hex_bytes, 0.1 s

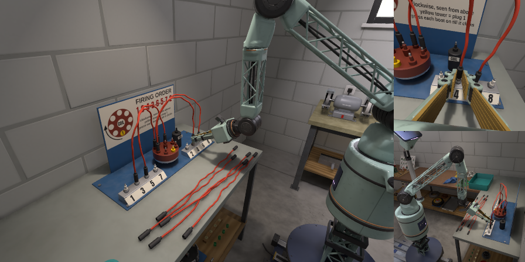R 9 571 996, -70 51 50, 58 0 81, 16. Base. Camera 661, 1 47 88, 100 -2 0

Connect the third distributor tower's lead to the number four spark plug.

7C47FF820800800800FFF800800800
